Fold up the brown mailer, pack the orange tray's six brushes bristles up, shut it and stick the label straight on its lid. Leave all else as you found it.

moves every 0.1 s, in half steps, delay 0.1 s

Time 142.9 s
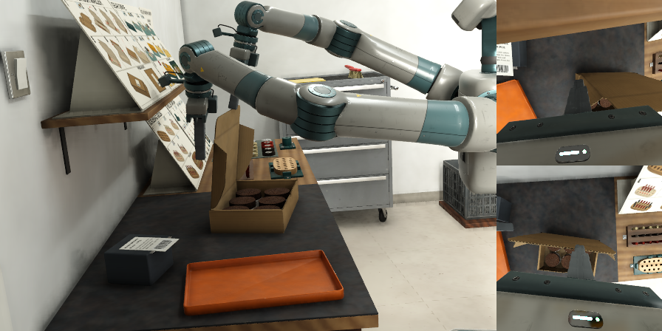C513 R486551658473596506522500597000e574507697 L463574603491596527506474596000e533540539

R533532495
R533538495
R531544494
R528558495
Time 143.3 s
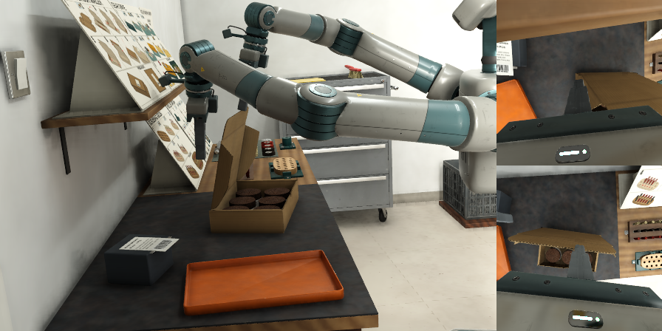C513 R493553657473596505522501597000e577507704 L463574603491596527506474596000e533541539

R523572497e497524527
R512590499e491534525
R499594502e487538520
R492574503e484536511
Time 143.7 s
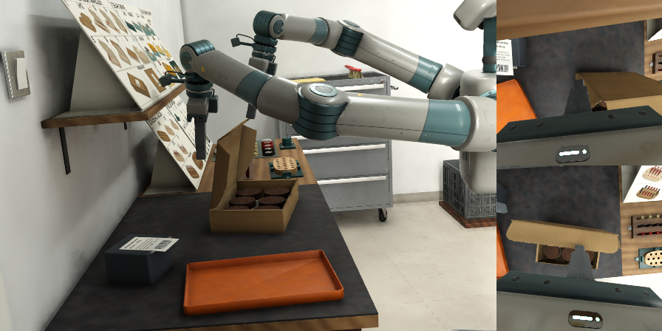C513 R496563656474596506522500597000e576510709 L463575603491596527506474596000e533541539

R489554504
R482544505
R473540508
R467534510
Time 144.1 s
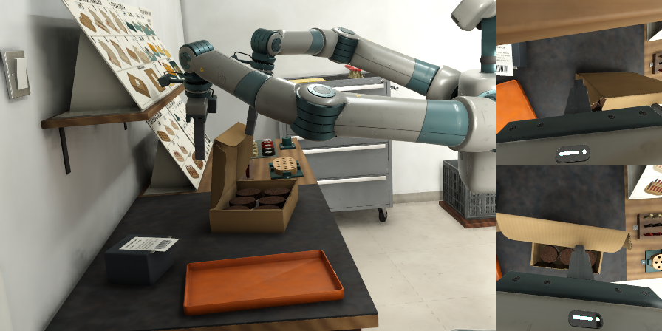C513 R494572656474596505522501597000e574514709 L463574603491596527506474596000e533540539

R470528509
R480518506
R497506503
R531480498
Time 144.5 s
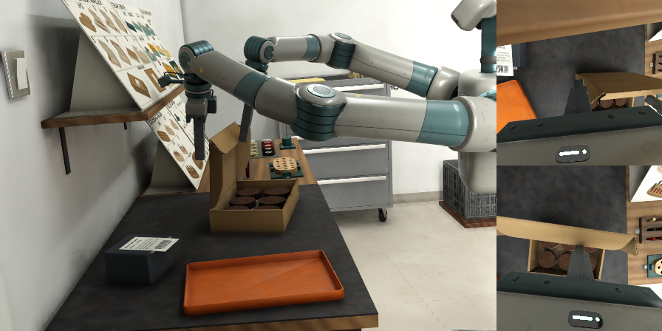C513 R489576657475597505522501597000e573517708 L463575603491596527506474596000e533540539

R564456498498500499500
R578438512491502500500e542464553
R570434535483504499500e549474572
R549440567473506497500e552496590
